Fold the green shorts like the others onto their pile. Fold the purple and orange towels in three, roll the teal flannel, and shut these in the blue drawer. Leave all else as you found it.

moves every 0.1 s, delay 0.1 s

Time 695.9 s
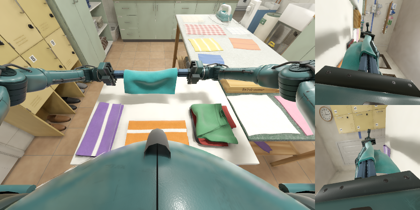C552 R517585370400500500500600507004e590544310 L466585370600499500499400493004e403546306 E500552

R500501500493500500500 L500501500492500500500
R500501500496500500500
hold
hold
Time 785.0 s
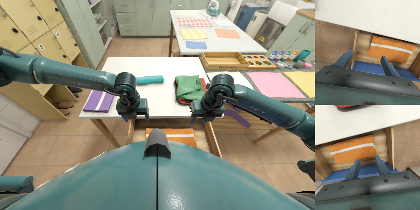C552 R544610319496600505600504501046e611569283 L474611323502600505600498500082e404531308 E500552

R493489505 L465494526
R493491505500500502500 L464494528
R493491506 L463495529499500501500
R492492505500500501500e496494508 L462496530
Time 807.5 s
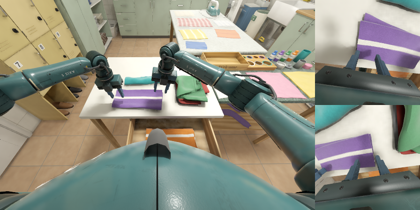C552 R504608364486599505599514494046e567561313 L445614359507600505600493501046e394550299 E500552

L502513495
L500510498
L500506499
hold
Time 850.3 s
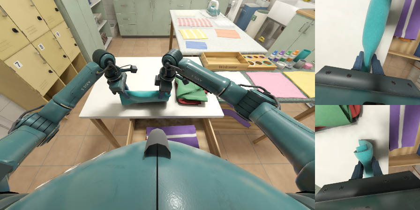C552 R504608357482598512501512401024e573568308 L461608357518598512501512401024e408578294 E500552

hold
hold
hold
hold
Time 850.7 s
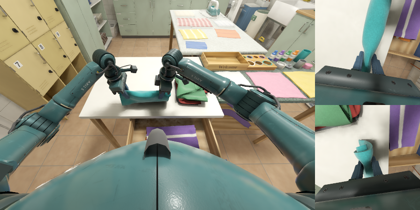C552 R504608357482598512501512401024e573568309 L461608357518598512501512401024e408578294 E500552

hold
hold
R500499499 L501500499
R502499496 L502499496
R504498492 L504498492499500500500
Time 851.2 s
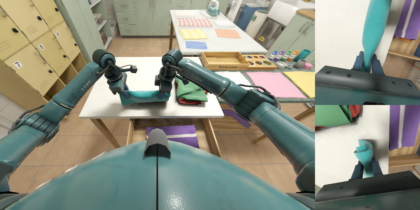C552 R503608357482598512501512401024e573568308 L461608357518598512501512401024e408578294 E500552

R507497488499500500500 L507497487
R510497484498500500500 L510496484498500500500
R513497481 L511497481
R513497480498500500500 L513496480498500500500
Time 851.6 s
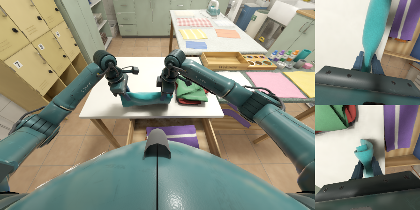C552 R506607352482598511501511401024e577568307 L463607352518598511501511401024e408579293 E500552

R514497480497500500500 L514497479498500500500e497497500
R515498480 L514498479497500500500
R516499480498500500500 L514499480
R515499480497500500500 L516499480498501500500
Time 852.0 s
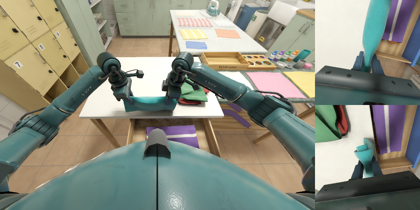C552 R512606344482598508501508400024e584569304 L469606344517598508501508400024e407579293 E500552

R516499481 L516499481498500500500
R517500482498500500500 L516500481497500500500e504500502
R518501482498500500500e517505486 L518501481e502496504
R519502481498500500500e518504485 L519501481e504499504
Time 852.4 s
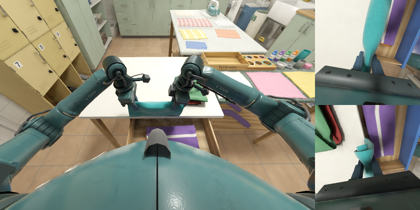C552 R519606336482598505500506400024e592570299 L476606335518598505501505400024e410581293 E500552

R521503481 L520502481498500499500
R522503481498500500500 L521503480
R521504482 L521504482498500500500
R520505484498500500500 L520504483
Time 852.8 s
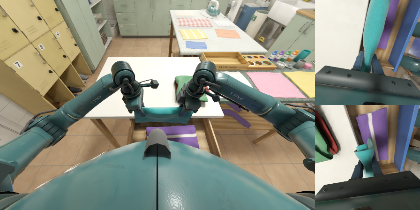C552 R527607328482598503500503400024e601571292 L484606328518598503501503400024e413582294 E500552

R518505487 L518505486498500500500
R517506488498500499500 L517506488
R515509491499500500500 L515508491
R513512494500500500500 L512511494501500500500
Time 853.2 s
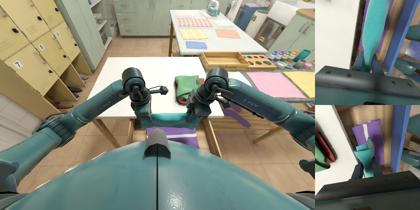C552 R535609322482598501501501400024e608570286 L492608321518598501501501400024e419585294 E500552

R512518496502500500500 L511517496
R510523497 L510523498502500500500
R508526498502501500500 L508526497503500500500
R506526498503501500500 L506526497
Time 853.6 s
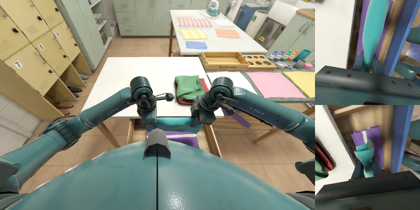C552 R540616319482598502501503400024e612571280 L497615319518598502501502400024e421587293 E500552

R504525494 L503525495e501512487
R502523491 L501523492501500500500e500512485
R501521488 L501521487
R500521485 L500519485
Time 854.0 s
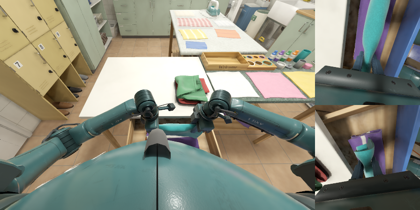C552 R541626317482598505500505400024e614573275 L498626317518598505501505400024e421592288 E500552

R500519483498500499500 L500518483498500500500
R500517482496500499500 L500517481496500500500
R500516480495500500500 L500516479494500500500
R500515478494500500500 L500515478494500500500
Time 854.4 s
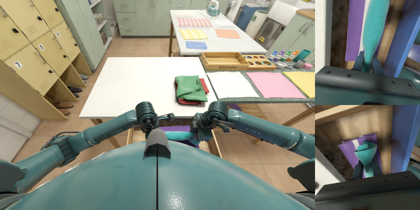C552 R541634310482598502500502400024e614575271 L499634310518598502500502400024e420595283 E500552

R500514477493500500500 L500514478493500500500
R500514477491500500500 L500514478491500500500
R500512479490500500500 L500513479490500500500
R500510481491500500500 L500511481491500500500
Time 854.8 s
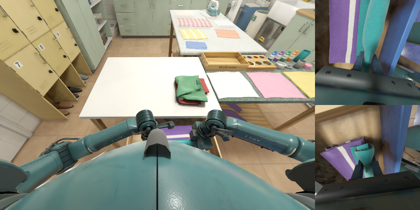C552 R541640301482598492500492400024e615577268 L499640301518598492501492400024e420598278 E500552

R500508485493500500500 L500508485493500500500
R500506489495500500500 L500505489494500500500
R500503494497500500500 L500503494
hold
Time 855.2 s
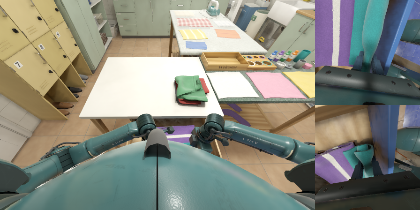C552 R541644295482597482500482402024e614578268 L499644294518597481501481402024e420600276 E500552

hold
hold
R500501500499500500500 L500500500
R500502499498500500500 L500501499499500500500
R500503499497500500500 L500503498497500500500
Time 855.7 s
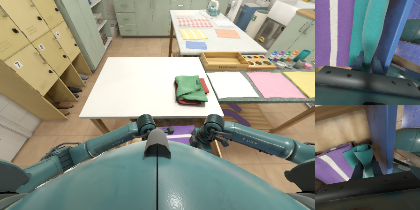C552 R541644294482596481500480402024e614578268 L499644294518596481501480402024e420600275 E500552

R500504498496500500500 L500504498496500500500
R500505497495500500500 L500505498495500500500
R500505497495500500500 L500505498495500499500
R500505498495500500500 L499505498495500499500
